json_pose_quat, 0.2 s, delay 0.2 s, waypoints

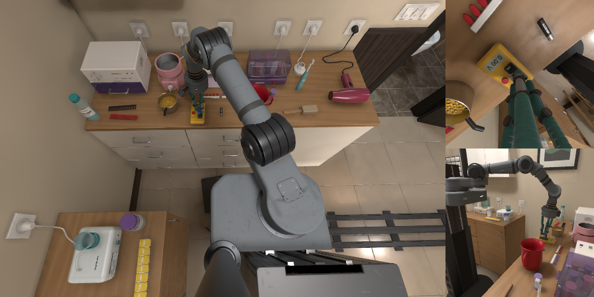R 579 271 73, -15 1 -99, 0 -100 -1, 22. Base. Camera -2 168 903, 40 -1 -92, -2 -100 0
{"arm": {"position": [0.579, 0.271, 0.073], "rotation": [0.007, -0.997, 0.001, 0.076], "gripper": 0.022}, "base": [0.000, 0.000, 0.000]}

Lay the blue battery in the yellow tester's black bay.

{"arm": {"position": [0.578, 0.268, 0.056], "rotation": [0.009, -0.997, 0.002, 0.073], "gripper": 0.015}, "base": [0.000, -0.001, 0.000]}
